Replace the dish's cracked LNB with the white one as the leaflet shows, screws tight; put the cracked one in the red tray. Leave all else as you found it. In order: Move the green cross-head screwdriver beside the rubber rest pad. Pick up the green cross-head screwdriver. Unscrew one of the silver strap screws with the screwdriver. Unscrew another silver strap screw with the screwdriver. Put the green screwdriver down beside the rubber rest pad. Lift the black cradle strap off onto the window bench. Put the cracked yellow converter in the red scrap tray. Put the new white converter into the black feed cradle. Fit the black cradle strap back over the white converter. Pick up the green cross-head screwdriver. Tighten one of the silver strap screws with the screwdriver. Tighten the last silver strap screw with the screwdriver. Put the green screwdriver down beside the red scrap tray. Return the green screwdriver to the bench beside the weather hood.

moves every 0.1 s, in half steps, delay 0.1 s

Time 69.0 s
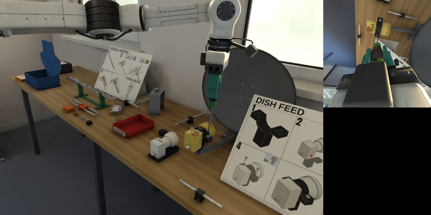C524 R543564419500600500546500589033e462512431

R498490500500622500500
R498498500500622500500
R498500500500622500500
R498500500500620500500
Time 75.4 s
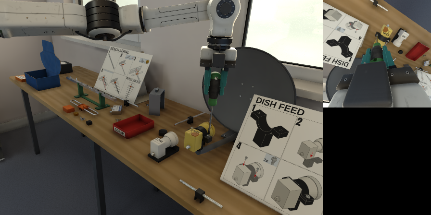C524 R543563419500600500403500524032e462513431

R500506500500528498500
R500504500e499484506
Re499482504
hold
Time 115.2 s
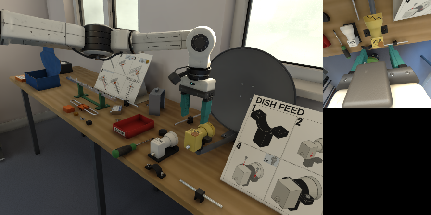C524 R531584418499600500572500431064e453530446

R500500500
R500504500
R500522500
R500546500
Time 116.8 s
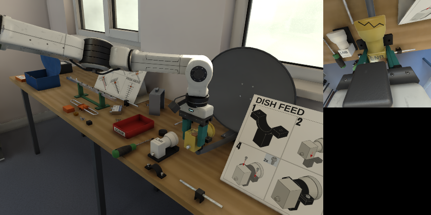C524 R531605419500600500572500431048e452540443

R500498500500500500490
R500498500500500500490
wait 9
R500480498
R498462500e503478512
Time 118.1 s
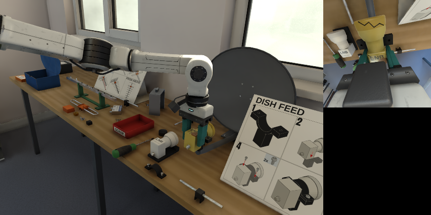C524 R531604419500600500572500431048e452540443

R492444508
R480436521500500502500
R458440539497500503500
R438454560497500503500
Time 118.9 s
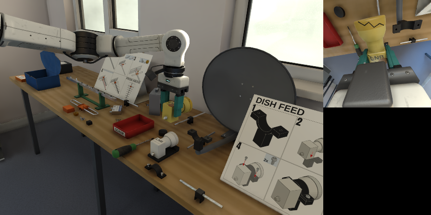C524 R510588439497600497572500430048e437537464

R406500588496500507500e410508561
R418500577495500505500e420488554
R440500558e439486539
R460500538499500502500
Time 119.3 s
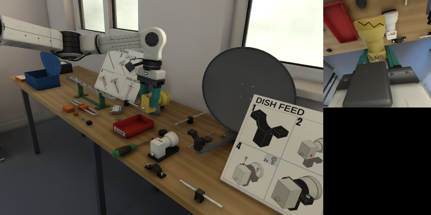C524 R492588457493600493572500430048e418539478

R481500517499500502500
hold
R500498500
hold
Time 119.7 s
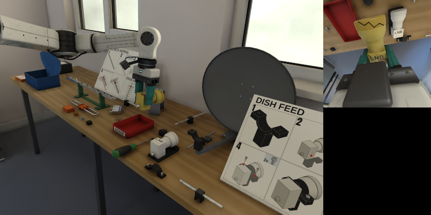C524 R488588460492599492571500430048e412538481

R497500505
R480510529
R460522557
R443532581499500502500
R434540596e433510520
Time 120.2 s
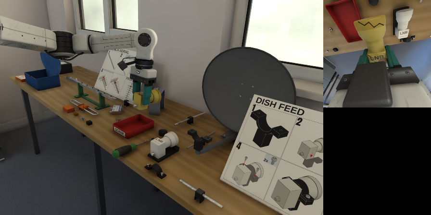C524 R484590466492599492572500430048e407540483

R437552591499498502500e438512515
R448562576e450520506
R468578547e472532494
R483588525500500500500e491538488
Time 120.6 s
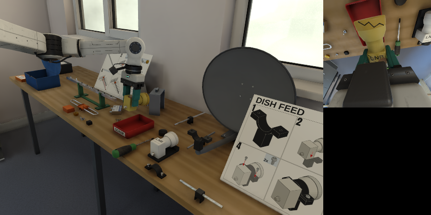C524 R471601484490599490572500431048e395543486

R494590508e502538483
R499578502e506534484
R500560500e507526486
R501544498e506520490
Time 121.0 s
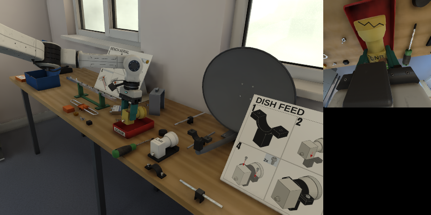C524 R469620488490599490572500430048e394551482

R502524500
R500514500500500500512
hold
R500500498
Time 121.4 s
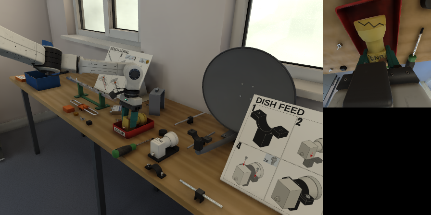C524 R469627488490599490572500431048e395554481

hold
hold
hold
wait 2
R500468500
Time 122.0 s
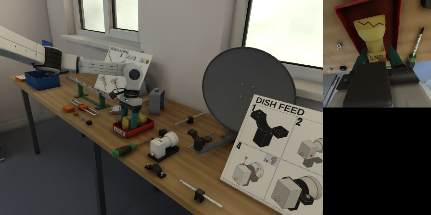C524 R469627488490599490572500431060e395554481

R501436498500500500504
R508416490502500500500
R517414475503500497500e504462516
R534428451503500497500
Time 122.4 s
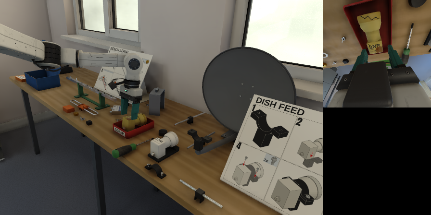C524 R470613486491599491572500431060e394550483

R551448428503498497500
R567474404505498495500
R577490391507498494500e572502475
R581500384507500494500e582502466
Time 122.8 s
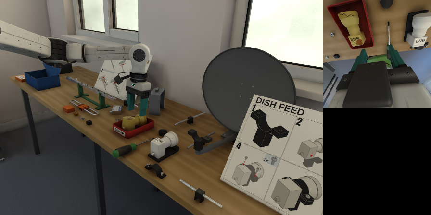C524 R482604469494600494573500431064e401546482

R579500384505500495500e587502459
R572502396505498495500e578502457
R560506414505498495500e564502460
R543506438503500495500e544500471
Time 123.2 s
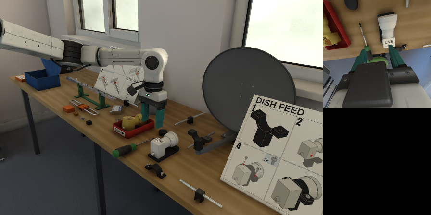C524 R498605447498600499573501432064e419546474

R526506463501500496500
R513502485501500498500
R503500495
hold
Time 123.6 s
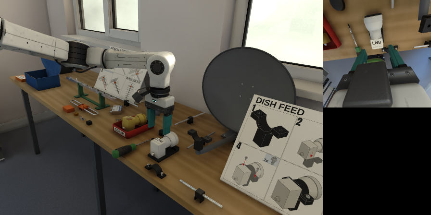C524 R503606440500600500573500432064e426546469

hold
R500524500
R498550500500502500500
R498568499500504500500
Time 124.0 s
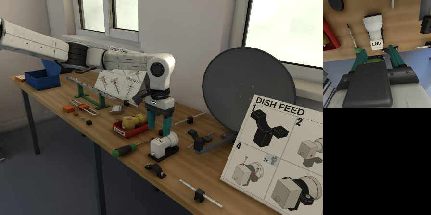C524 R503609440500600500573500432064e426547469

R498568500
R498562499500502498500
R498548500e494516493
R500532500
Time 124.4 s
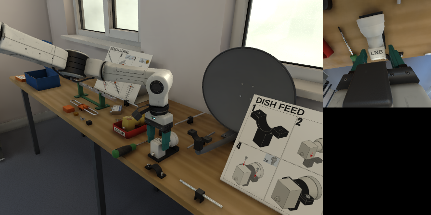C524 R503623439500600500572500430064e425554466

R502516500500500500460
R500508500500500500460
R500502500500500500460
R498500500500500500460
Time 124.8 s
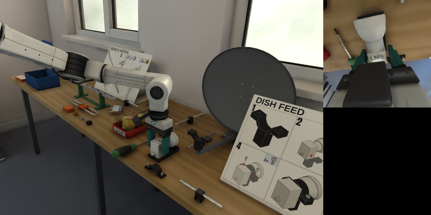C524 R503626440500600500572500430056e425555465

R500498500500500500460
R500498500500500500490
R500498500500500500490
R500498500500500500490
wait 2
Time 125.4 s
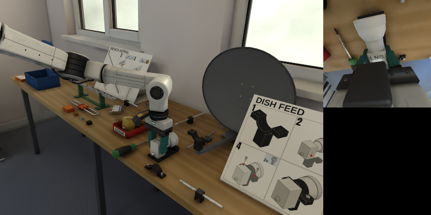C524 R503626440500600500572500430048e425556465

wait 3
R500480500
R500458500
R500430500
R500406498
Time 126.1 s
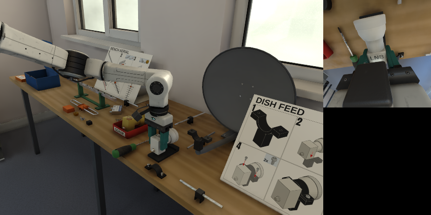C524 R503621440500600500572500430048e425554466

R501386498e511446522
R509378494e521436518
R529392477e540440497
R552418459e561450471
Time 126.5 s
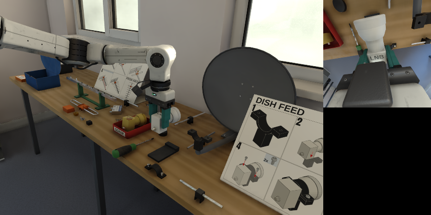C524 R504597439500600500572500431048e427544470

R578454440e581462442
R596480430e592468419
R594502430e582478413
R577514443e563486421
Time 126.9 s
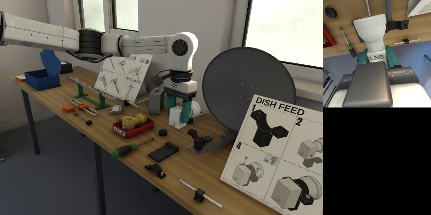C524 R521589426499600499572500430048e443535459

R551522463
R530520480
R513514493
hold
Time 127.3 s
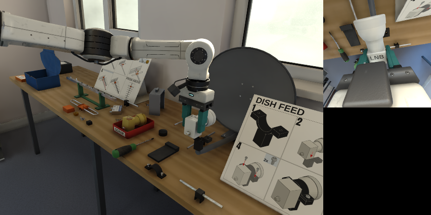C524 R531593419500600500572500430048e453533446

hold
hold
R500514500
R500528500
R500538500
